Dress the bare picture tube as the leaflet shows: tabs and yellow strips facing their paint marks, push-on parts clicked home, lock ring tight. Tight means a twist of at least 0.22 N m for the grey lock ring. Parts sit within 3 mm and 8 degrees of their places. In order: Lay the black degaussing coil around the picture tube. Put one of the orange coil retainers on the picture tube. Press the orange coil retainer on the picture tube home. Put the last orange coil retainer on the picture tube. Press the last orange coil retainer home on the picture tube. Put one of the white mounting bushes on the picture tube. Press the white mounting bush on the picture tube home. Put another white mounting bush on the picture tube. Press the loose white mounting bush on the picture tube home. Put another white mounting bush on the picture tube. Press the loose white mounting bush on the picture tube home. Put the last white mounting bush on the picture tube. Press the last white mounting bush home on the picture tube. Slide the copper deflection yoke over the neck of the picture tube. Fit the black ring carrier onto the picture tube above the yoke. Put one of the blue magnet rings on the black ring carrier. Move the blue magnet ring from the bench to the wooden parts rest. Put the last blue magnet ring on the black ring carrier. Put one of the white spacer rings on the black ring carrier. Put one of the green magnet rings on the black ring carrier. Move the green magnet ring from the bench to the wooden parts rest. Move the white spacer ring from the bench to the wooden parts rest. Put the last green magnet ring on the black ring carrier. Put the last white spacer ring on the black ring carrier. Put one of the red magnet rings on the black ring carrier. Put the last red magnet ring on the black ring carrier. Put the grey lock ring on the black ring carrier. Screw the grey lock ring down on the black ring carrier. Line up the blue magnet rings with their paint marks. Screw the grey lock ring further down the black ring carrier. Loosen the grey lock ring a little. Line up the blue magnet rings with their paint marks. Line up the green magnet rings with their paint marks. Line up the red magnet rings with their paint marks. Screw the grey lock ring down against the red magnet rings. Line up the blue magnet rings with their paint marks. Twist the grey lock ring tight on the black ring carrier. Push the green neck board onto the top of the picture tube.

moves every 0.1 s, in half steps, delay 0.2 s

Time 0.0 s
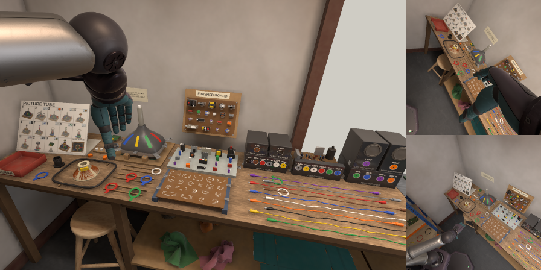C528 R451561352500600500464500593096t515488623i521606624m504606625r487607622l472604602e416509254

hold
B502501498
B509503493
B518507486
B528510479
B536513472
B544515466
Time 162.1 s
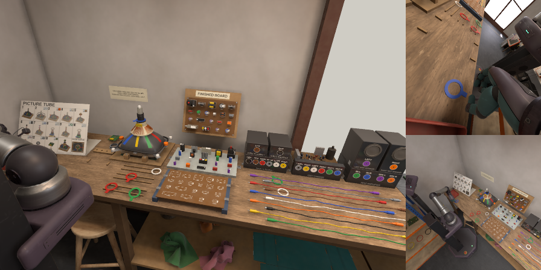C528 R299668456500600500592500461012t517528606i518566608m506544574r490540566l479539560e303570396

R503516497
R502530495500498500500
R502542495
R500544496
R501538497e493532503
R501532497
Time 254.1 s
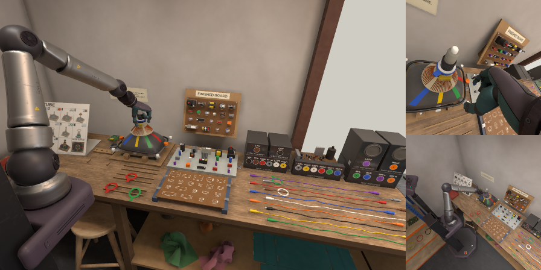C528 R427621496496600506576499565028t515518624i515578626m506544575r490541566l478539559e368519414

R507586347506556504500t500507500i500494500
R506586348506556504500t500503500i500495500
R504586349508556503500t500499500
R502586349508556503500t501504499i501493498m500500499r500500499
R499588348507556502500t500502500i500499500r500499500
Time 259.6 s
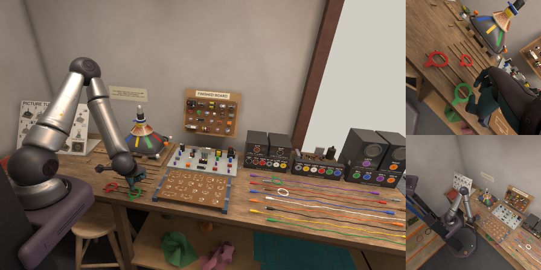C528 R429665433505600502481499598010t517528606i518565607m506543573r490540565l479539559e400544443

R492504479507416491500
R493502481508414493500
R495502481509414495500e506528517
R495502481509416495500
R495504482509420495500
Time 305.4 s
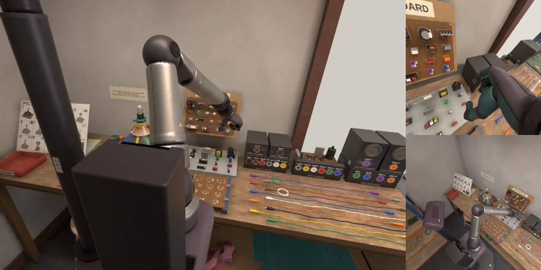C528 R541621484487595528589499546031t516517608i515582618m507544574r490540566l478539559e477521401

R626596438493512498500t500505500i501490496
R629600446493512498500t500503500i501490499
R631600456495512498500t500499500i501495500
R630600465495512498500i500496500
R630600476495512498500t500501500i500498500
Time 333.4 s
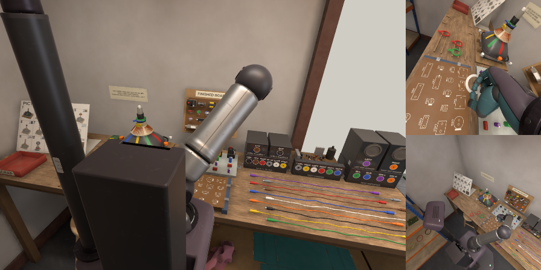C528 R491648462494598483414503551000t518537607i519553607m507545564r490543557l478542551e534537396

R344536539505496502500
R350542539505494502500
R363550534505494502500
R379556530506494504500
R401562526506496504500
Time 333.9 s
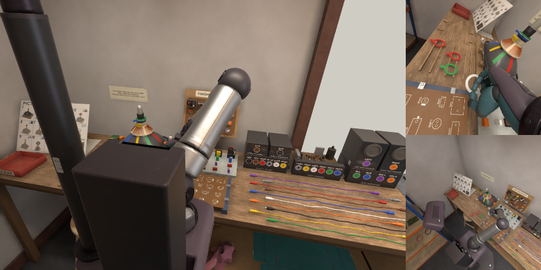C528 R460655470492599486412500548000t518537607i519553607m507545563r490543556l478542551e523544413

R421566522505496502500
R444568515505496502500
R463562510
R481544505
hold
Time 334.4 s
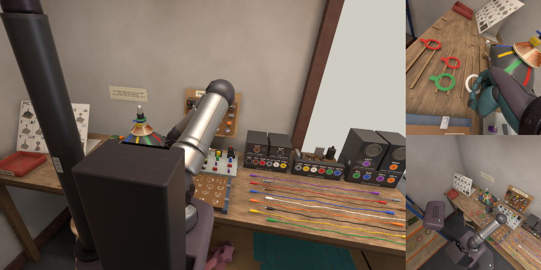C528 R445668475491599488411498545000t518537607i519553607m507545563r490543556l478542551e516556424

Rt501506497i500497499r500500499
hold
hold
hold
hold
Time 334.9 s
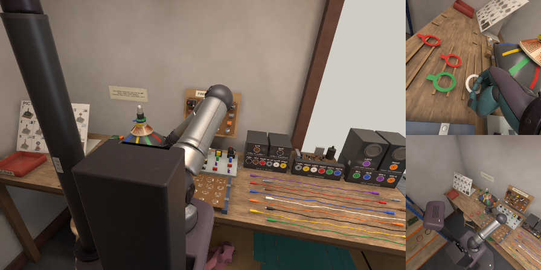C528 R444671476491599489411497545000t518537607i519553607m507545563r490543556l478542551e516559426

hold
R504498499
hold
hold
hold
R501498497
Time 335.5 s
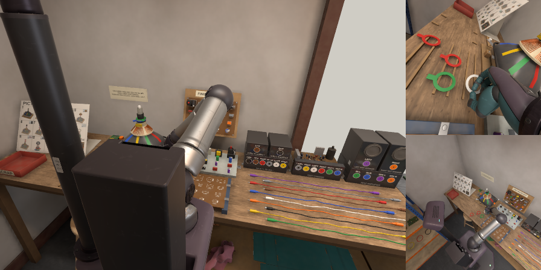C528 R444671476491599489411497545000t518537607i519553607m507545563r490543556l478542551e516559426

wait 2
R499504496484500476500
R499508496471500458500
R496514500473500457500
R498520501483500472500
R501522502
R503528501
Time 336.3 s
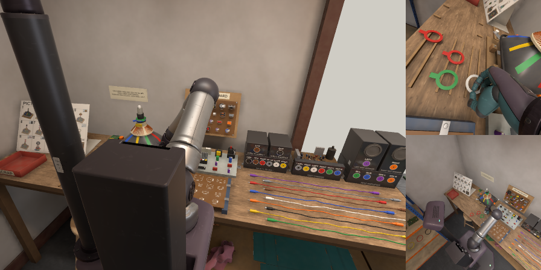C528 R444673475508597477412518544000t518537607i519553607m507545563r490543556l479542550e497552429

R503530503
R503530503
R502526506
R503526503
hold
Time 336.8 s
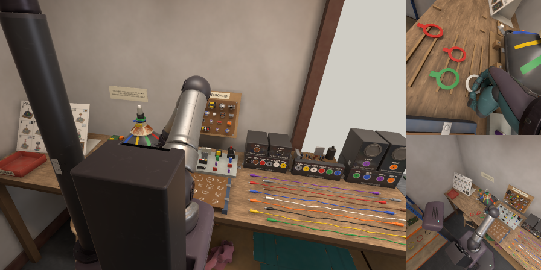C528 R444675475511597480413519545000t518537607i519553607m507545563r490543556l479542550e497553429

hold
R502520506
hold
hold
R502520506t500504498l500500501
Rt500501499i500499499
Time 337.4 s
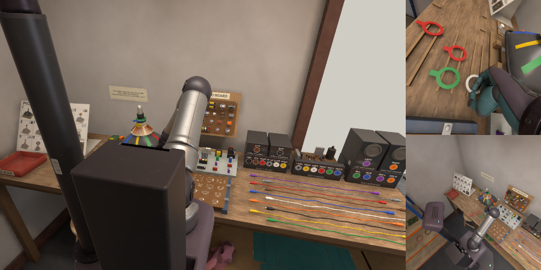C528 R444676475511598482413518545000t518537607i519553607m507545563r490543556l479542550e497553429

Rt500499500i500501500l500500501
R502518506t500497500i499504500l500500501
R502512506t500494501i499506500l500501500
R502506506t500493501i499510501m500499505r500498504l500500504
R502492506t500495500m500498507l500498506
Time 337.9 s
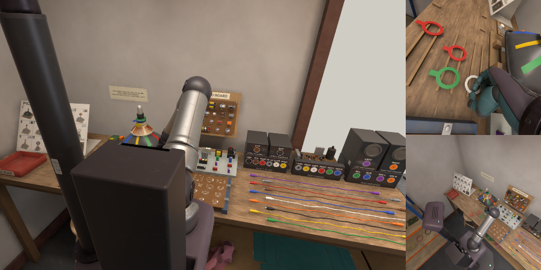C528 R444676475511598482413518545001t517534607i519556607m507545563r490543555l479541549e497553429

R502476506t500498499m499498508r500498507l500498509
R501458508m499500506r500499505l500499508
R499440509l500499507
R498430505m500501502r500500502l500500507
R498426501r500500502l499501507
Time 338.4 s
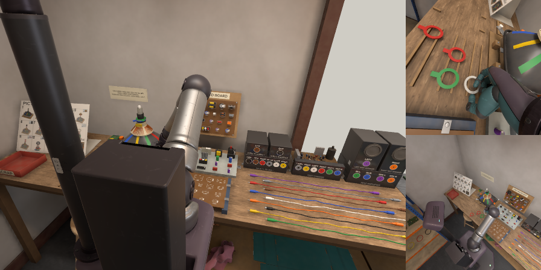C528 R445671475511597477413520544009t517529607i518564608m506543573r490540563l479539558e496550427

R501432497m500500501r500500502l500501502
R503442497l500501498
R503464497
R501480497
Rl500500499
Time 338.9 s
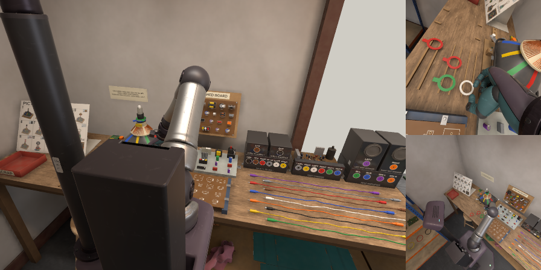C528 R444658475511596475413522544009t517529607i518564608m506543574r490540566l478539561e495543423

hold
R501498497
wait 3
B500502500
B500509500
B500519500
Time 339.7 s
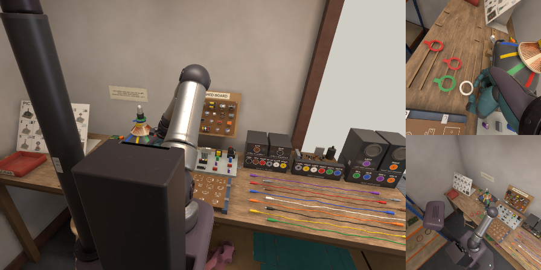C528 R444658475511596475413522543009t517529607i518564608m506543574r490540566l478539560e495542423

B500530500
B500540500
B500549500
B500555501
B500561501
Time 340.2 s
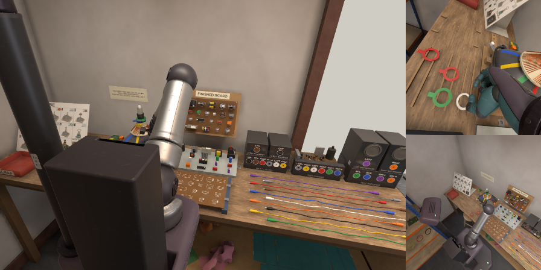C528 R428658479511596475413521543009t517529607i518564608m506543574r490540566l478539560e479542426

B500565500
B500568500
B500569500
B500570501
B500568500
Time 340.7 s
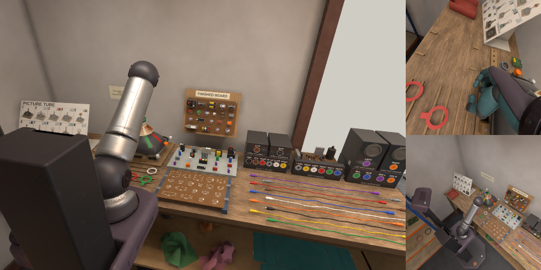C528 R393658486511596475412522543009t517529607i518564608m506543574r490540566l478539560e445542433

B500565500
B500560500
B500554501
B500547501
B500538500
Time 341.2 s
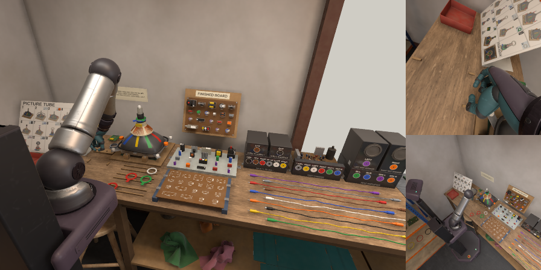C528 R360658492511596475412522543009t517529607i518564608m506543574r490540566l478539560e412542440

B500529500
B500519500
B500509500
hold
hold
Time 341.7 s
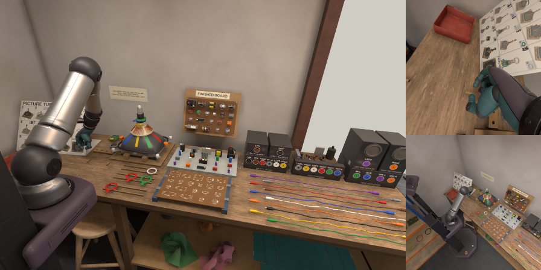C528 R347658495511596475412522543009t517529607i518564608m506543574r490540566l478539560e398542443

hold
hold
hold
hold
hold
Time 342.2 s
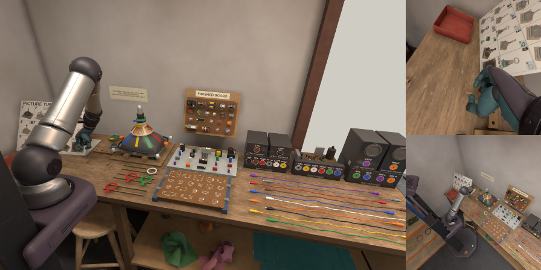C528 R347658495511596475412522543009t517529607i518564608m506543574r490540566l478539560e398542443

Ri499501501
Rt501495507i498507509
Rt501482516i497522516
Rt501470517i497534514
Rt497465509i499529507
Rt498476501i501518499
Rt497487498i501507498
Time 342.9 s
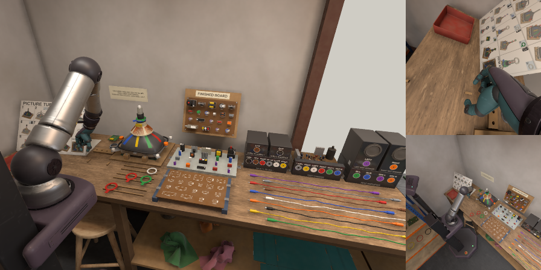C528 R347658495511596475412522543047t518507624i514593626m506543574r490540566l478539560e398542443

hold
hold
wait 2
R510498494501510502500t500509501i500492500
R523500487501522502500t500512501i500489500
R538500481501540504500t500515501
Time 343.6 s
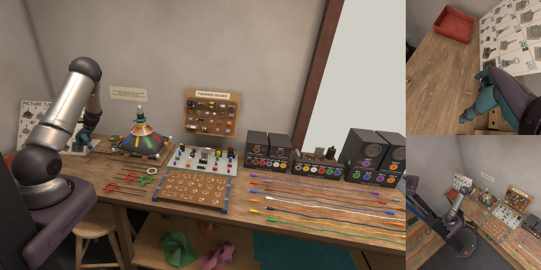C528 R347658495511596475412522543069t515488623i515601625m506543574r490540566l478539560e398542443

R551500476501554504500t500513500i500490499
R564502471503568503500t500513500i500488500
R572502464504576505500t500513500i500487500
R580502458504582505500t500512500i500487500
R586502456506584504500t500510500i500488500
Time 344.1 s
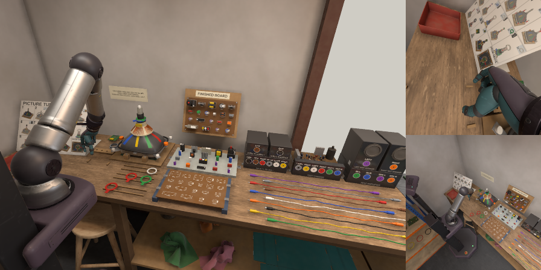C528 R355658491501597474430519569038t515509624i515582625m506543574r490540566l478539560e404536436

R593504453505584502500t500509500i500490500
R596504450505584502500t500509500i500495500
R601504446505584502500t500499500l501500499
R603504445507584502500t501504499i501493499m500500498r500500499l501500498
R604504443506584500500t500501500i500499500m500500501r500500501l501500499
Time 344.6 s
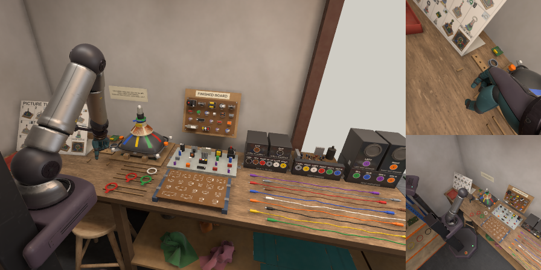C528 R371659483485597482479515597016t515524624i515568625m506543574r490540566l478539560e412529426

R604506443506584500500t500506499i500496499m500500499r500500499l500500499
R604504443506584498500t500502500i499502500m500500501r500500501l500500501e535494467
R606506442506584498500t500502500i500498500l500499500e530496473
R604506443505584496500i500502501l500500501e523498481
R602506441505582496500t500502500i500497500r500500499l500500499e515500488
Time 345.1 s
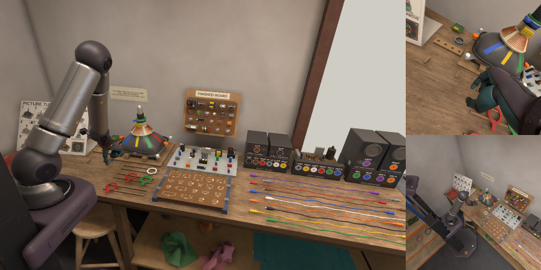C528 R391660472478597498536510593012t515527624i515565625m506543573r490540566l479539559e420527418

R598504443505584496500t500500501i500502500r500500501l501500500e510500494
R595504446505584496500r500500501
R591504448504584494500t500499500r500500501l500500501
R586506452504584494500i499501500
R579504455502584493500
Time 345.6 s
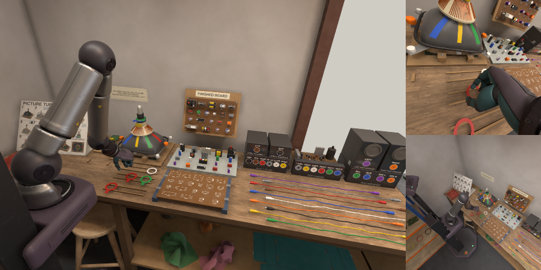C528 R411661462483598513581507558012t515527625i516566625m506543574r490540567l479539559e423527416

R574504459502584493500
R565502464502578493500e501512515
R558502467500572494500
R547502473500560496500
R536502477499546496500
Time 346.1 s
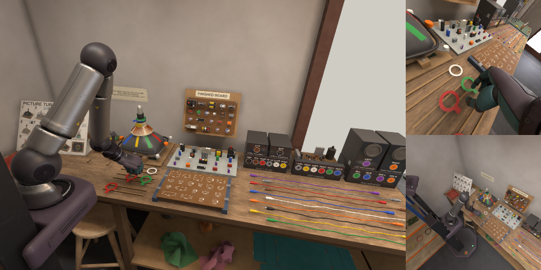C528 R427662454497598521600502506012t515527624i515566625m506543574r490540567l478539560e423529419

R522502485499528498500
R512500491499514498500
hold
hold
hold
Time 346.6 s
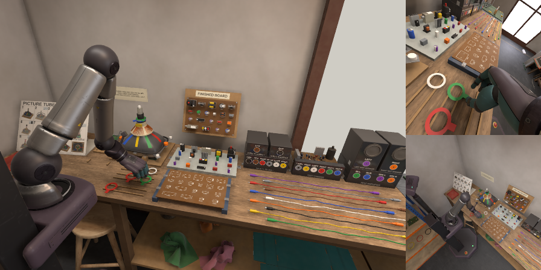C528 R433662450504598520598500481012t515527624i515566625m506543574r490540567l478539560e424530420

R500518500500504500500
R500534500500506500500
R500548500500508500500
R499548498
R499542498502504499500
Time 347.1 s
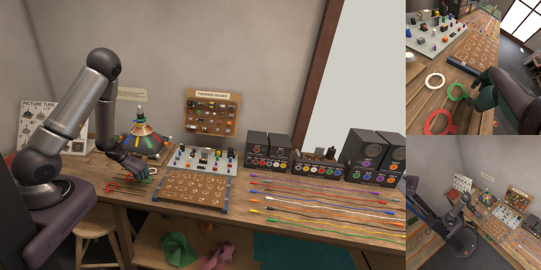C528 R433666450505598520597500478012t515527624i515566625m506543574r490540567l478539560e425534424

R499534498
R499526498
R499520498t500504500i500496500
R499514498
R499510498t500504500i501495500
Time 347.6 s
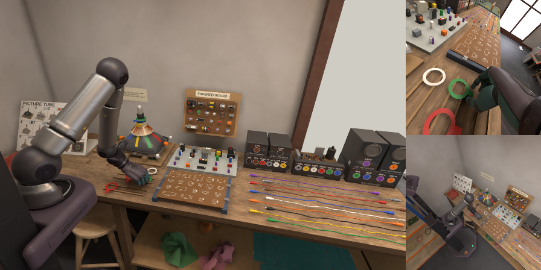C528 R433673450505598520597500476011t515528624i515566625m506543574r490540567l478539560e427541429

Rt500504500i501495500
Ri501495500
Rt500504500i500495500
Rt500502500i500497500
Rt500508498i501493498m500500499r500500499l500500499
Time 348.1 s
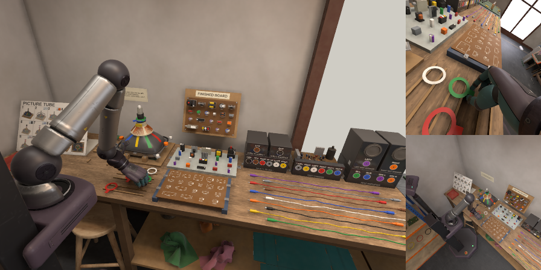C528 R433675450505598521597500476004t515532624i516559626m506543574r490540567l478539560e427542430

R502502499t501516494i502485493m500500497r500500497l501500497
R502500499t502523491i504479490
R501486497m500500497r500500497l501501497
R500468500m500500497r500500497l501500497
R498438511500496500500t502519493i503483493m500500497r500500497e487446456
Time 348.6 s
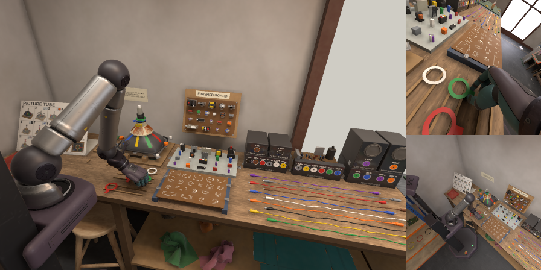C528 R433674450505598520597500476001t515534624i516557625m506543571r490540564l479539557e427542430

R495412526501492502500t502512497i502490497m500500497r500500497l500500498
R495386543500484500500t501510497i501492497m500500497r500500497l500500498
R492370557500476500500m500500497l500500498
R490358568500470500500m500500497r500501497l500501498
R488352575500468500500t501509497m500500497l500501498
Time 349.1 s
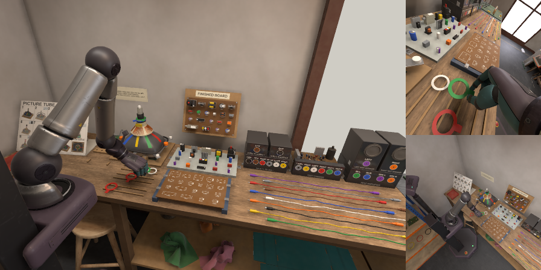C528 R433657456504598521598500483002t515534624i516558625m506544566r490540559l479540553e422527417

R488350580500464500500
R487350584500464500500
R487352589500462500500m500501499r499501499l500501499
R485354594500462500500
R484358598500462500500
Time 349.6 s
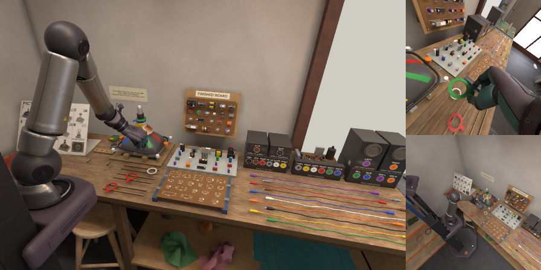C528 R430628472499598521600500506002t515534624i516558625m506544563r490541557l479541551e410514398

R484364603500462500500r500502499e499494475
R483374607500464500500t502511497i502489497
R483386612502464499500
R483408612503464501500t502513496i502487496
R482428610503464501500t501510497i501489496
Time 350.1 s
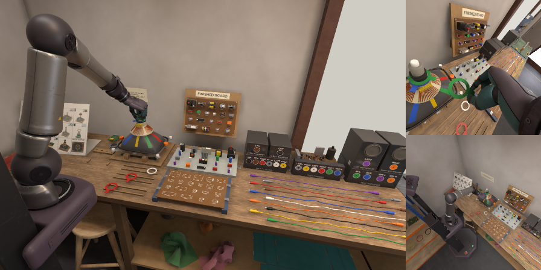C528 R427602493494598519595500530002t515534624i516558625m506545563r490543556l478542551e409512393

R483458601500464500500t501513496i502487495
R484484592500468500500t501510497i502489496
R485512579502474499500
R488528563502480499500
R492526540i501491497
